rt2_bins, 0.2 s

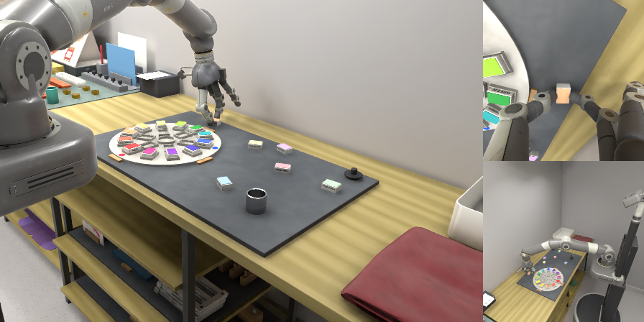R 782 232 39, 9 -14 -99, 97 23 6, 21, tips 0 -24 175, 30 116 164, 0 21 178, -30 118 162. Base. Camera -212 -668 492, 72 56 -41, 63 -77 4

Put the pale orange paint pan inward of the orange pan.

0 128 128 131 128 128 128 245 128 128 128 128 124 131 128 128 128 128 124 131 128 128 128
